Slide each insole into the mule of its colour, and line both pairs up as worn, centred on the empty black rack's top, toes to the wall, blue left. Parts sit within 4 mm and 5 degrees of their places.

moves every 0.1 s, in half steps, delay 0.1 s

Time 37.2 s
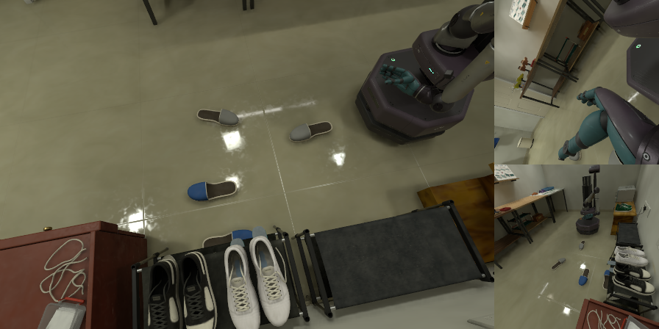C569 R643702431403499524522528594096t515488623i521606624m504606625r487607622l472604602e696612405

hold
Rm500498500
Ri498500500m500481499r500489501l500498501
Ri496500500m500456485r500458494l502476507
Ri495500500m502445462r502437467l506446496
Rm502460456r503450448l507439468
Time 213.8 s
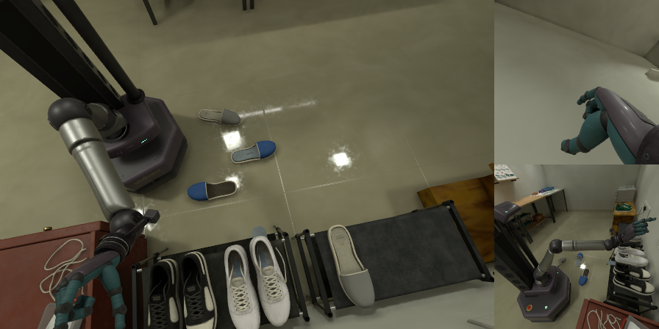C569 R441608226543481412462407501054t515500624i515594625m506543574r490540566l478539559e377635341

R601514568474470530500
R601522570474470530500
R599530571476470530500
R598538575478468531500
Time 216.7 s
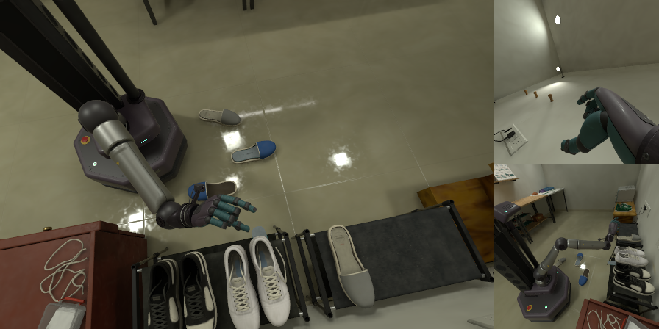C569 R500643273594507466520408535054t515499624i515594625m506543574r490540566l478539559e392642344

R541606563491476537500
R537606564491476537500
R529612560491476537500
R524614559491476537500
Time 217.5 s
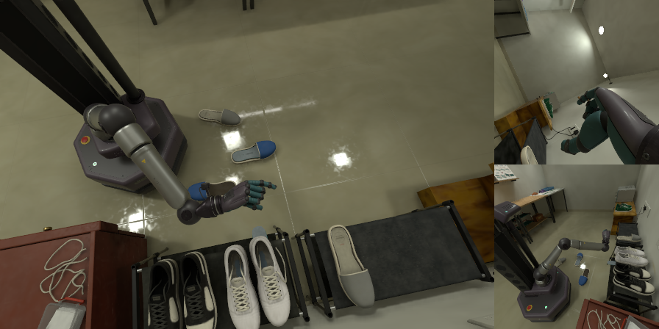C569 R511684296588545490544427553054t515499624i515594625m506543574r490540566l478539559e401649346

R499620540488486541500
R497624526488492541500
R494626511486498542500
R492628497482504543500
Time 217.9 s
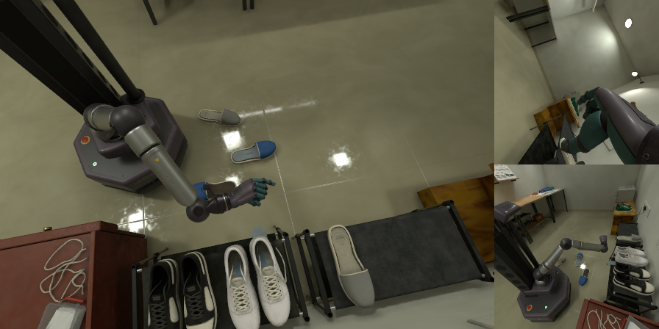C569 R511706303576565494554442561054t515499624i515594625m506543574r490540566l478539559e406654348

R490626486478508543500
R488622479476512540500
R484618475475514538500
R483612470471514535500e537542529
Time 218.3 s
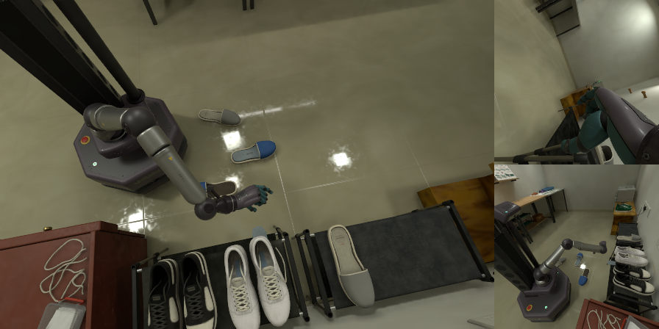C569 R509729301557581483568465565054t515499624i515594625m506543574r490540566l478539559e412660351

R486606467472518531500e537546531
R490600464475524526500
R497590461480534519500
R503582460486540512500
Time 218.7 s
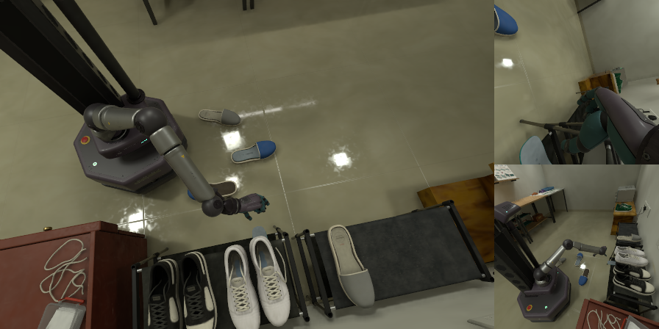C569 R506749295538586465579490560054t515499624i515594625m506543574r490540566l478539559e418667356

R505576460487544506500
R501572462487546502500
R498560465486542499500
R497546471488534500500
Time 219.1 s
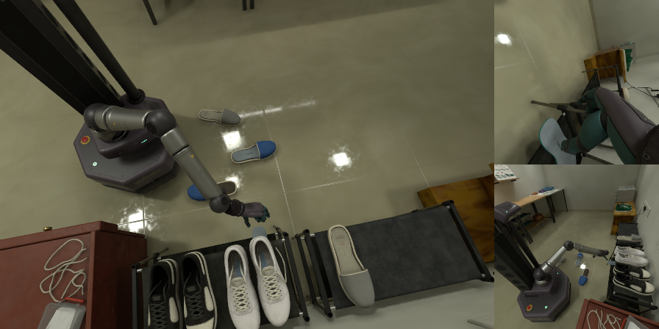C569 R506763287522584451592499540054t515499624i515594625m506543574r490540566l478539559e423675359

R497526481492522499500
hold
hold
R500498500498500500500
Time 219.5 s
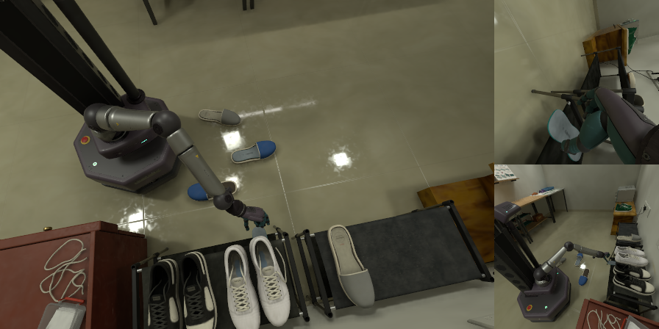C569 R506769283514581444597500524054t515499624i515594625m506543574r490540566l478539559e425679361

hold
hold
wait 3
R502498500
hold
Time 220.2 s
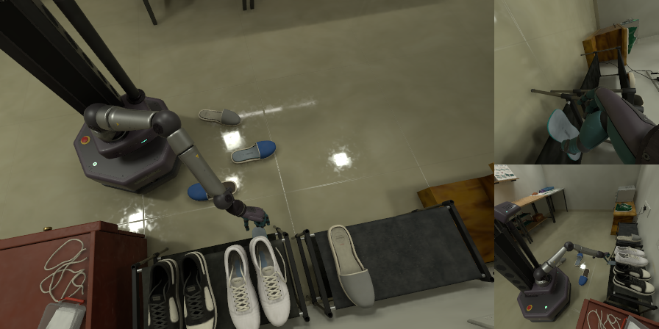C569 R506769283514581443597500524054t515499624i515594625m506543574r490540566l478539559e425680361

hold
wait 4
R502512480494500499500
R506524458489500496500
R509536441485500495500
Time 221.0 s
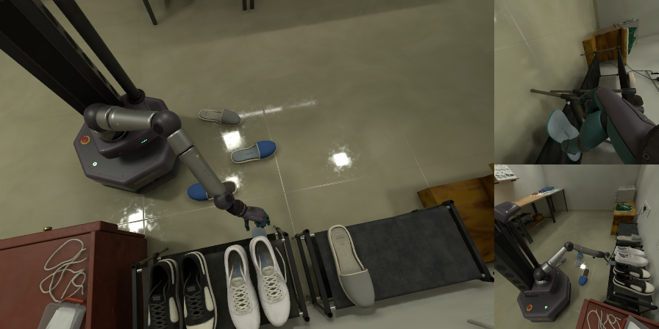C569 R506769282514580442597500525054t515499624i515594625m506543574r490540566l478539559e425680361

R512538435485500495500
R515542432
R515544430
R512540447
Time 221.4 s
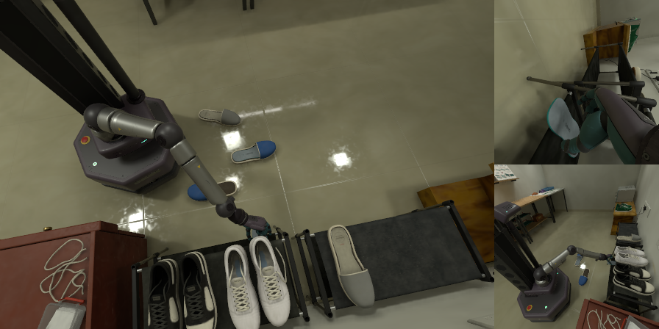C569 R508776271516575436597500524054t515499624i515594625m506543574r490540566l478539559e425691353

R508530469498498498500
R504516491
hold
hold
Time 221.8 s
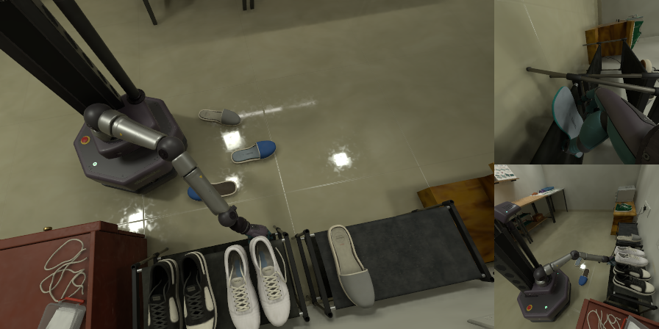C569 R510782264517575435597500525054t515499624i515594625m506543574r490540566l478539559e423702347

R498500500500500500500t501508500i500494500
Rt501514500i500487500
hold
Rt501505500i500496500
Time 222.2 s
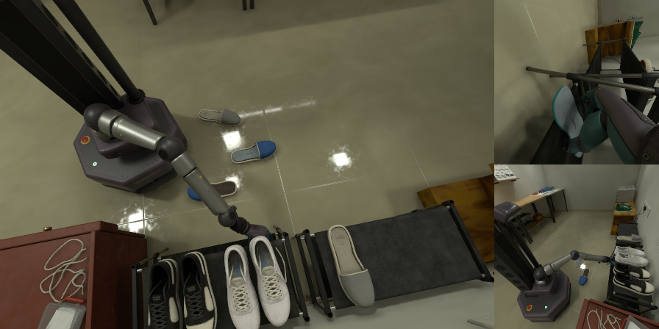C569 R510782264517574435597500525046t514505624i515589625m506543574r490540566l478539559e423702347

R499500504t502505500i501496500m500500497r500501498l501500498
R495500517506500501500i501496500r500500497
R491498535512500502500t502505500m500500497r500500497l501500497
R487498548515500505500t502505500i501495500m500500497r500500497
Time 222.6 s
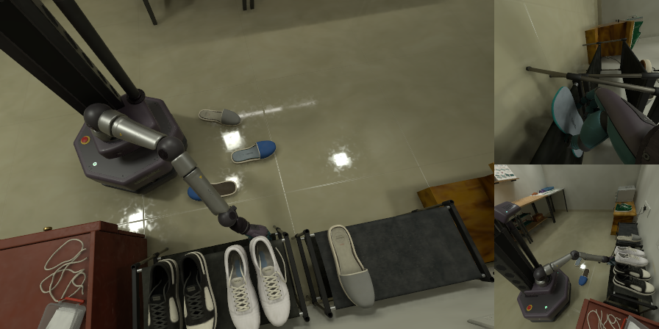C569 R510782264517575436597500525037t514511624i514583625m506543572r490540564l479539558e423701347

R487498550517500505500t501504500i500497500m500500498r500501499
R489498537t500501500i500499500m500500501r500500501l500500501
Rt500498500i500502500
Rt500496500i500504500
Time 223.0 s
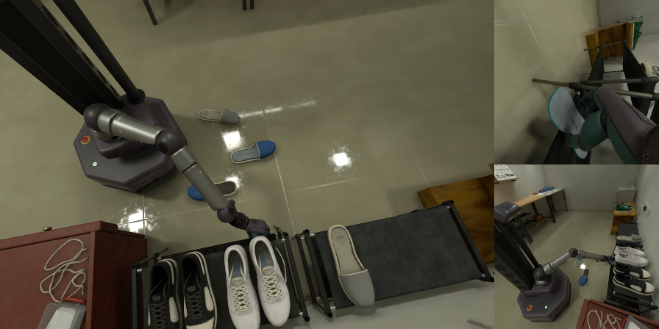C569 R508782272515580442597500525035t513512624i514582625m506543570r490540562l479539556e424696351

Rt501494500i501505500
Rt501489500i501511500m500500502r500500501l500500501
Rt502491500i502511500r500500502l500500502
Rt502492500i501509500m500500502
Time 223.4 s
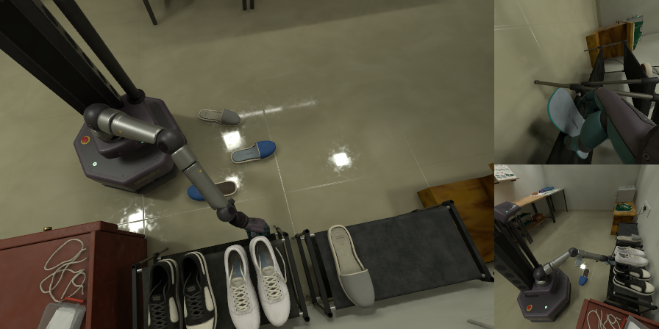C569 R508782273515581443597500525045t513506624i514589625m506543572r490540564l479539557e424695351

Rt502496500i501504500
Rt502497500i501501500m500500501r500500501
R499498504t502502500
R494496519t501507501i500495501m500500499r500500499l500500499
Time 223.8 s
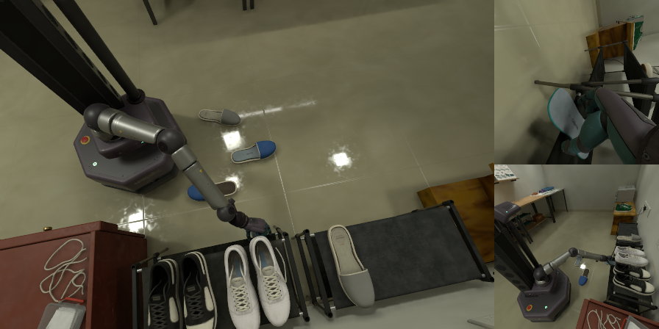C569 R508782273515581443597500525057t514498624i515597625m506543574r490540566l479539559e424695351

R489496537502500498500i500494501m500500497r500500497l500500498
R489500537l500500497
R492504523t501498500i500499500m500500502r500500502l500500501
R496506509m500500503r500500502
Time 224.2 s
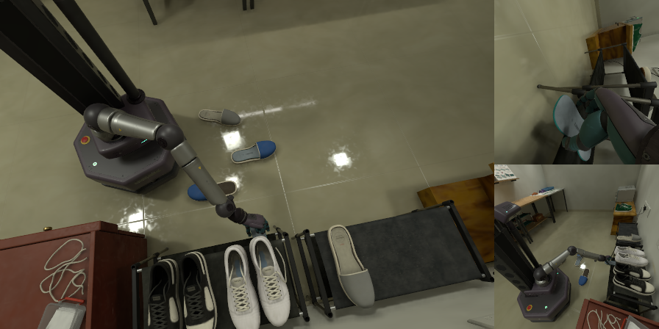C569 R506782278515581444597499525048t515505625i515592626m506543571r491540563l478539557e425691354

hold
R498500502r500500501
hold
Rt499499500
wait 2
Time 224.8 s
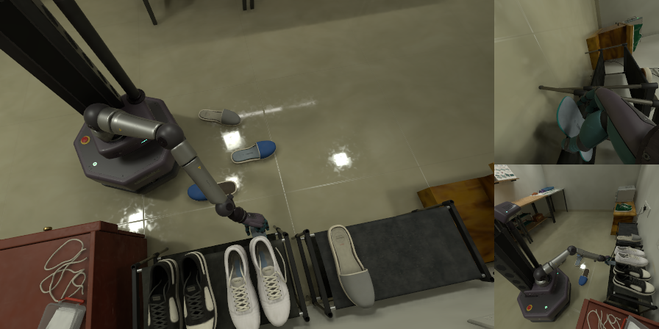C569 R506783279515581444597499525052t515501625i515592626m506543574r491540566l478539559e425691355

hold
hold
R501500496
R501502492500498500500
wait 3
